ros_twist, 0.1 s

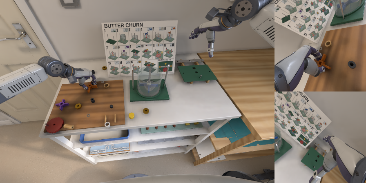R 603 -348 232, 0 0 -100, 99 12 0, 96, tips 15 -33 110, 21 126 111, 4 126 112, -12 126 109, -30 122 88. L 607 207 28, 0 0 -100, -71 71 0, 22, tips 15 -28 124, 23 -65 125, 7 -65 125, -10 -40 62, -21 -39 56. Base. Head -6 51. Camera 126 -8 532, 63 -7 -77, -11 -99 0

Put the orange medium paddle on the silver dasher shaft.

right_twist: {linear: {x: 0.000, y: 0.000, z: 0.000}, angular: {x: 0.00, y: 0.00, z: 0.00}}
right_gripper: {position: 0.096}
right_thumb: {thumb_x: 0.000, thumb_y: 0.000, thumb_z: 0.000}
right_index: {index_x: 0.000, index_y: 0.000, index_z: 0.000}
right_middle: {middle_x: 0.000, middle_y: 0.000, middle_z: 0.000}
right_ring: {ring_x: 0.000, ring_y: 0.000, ring_z: 0.000}
right_little: {little_x: 0.000, little_y: 0.000, little_z: 0.000}
left_twist: {linear: {x: 0.000, y: 0.000, z: 0.000}, angular: {x: 0.00, y: 0.00, z: 0.00}}
left_gripper: {position: 0.008}
left_thumb: {thumb_x: -0.005, thumb_y: 0.033, thumb_z: 0.011}
left_index: {index_x: 0.002, index_y: -0.016, index_z: 0.006}
left_middle: {middle_x: -0.002, middle_y: -0.015, middle_z: 0.006}
left_ring: {ring_x: 0.001, ring_y: 0.001, ring_z: -0.013}
left_little: {little_x: 0.000, little_y: 0.000, little_z: 0.000}
cmd_vel: {linear: {x: 0.000, y: 0.000}, angular: {z: 0.00}}
head: {pan: 0.00, tilt: 0.00}
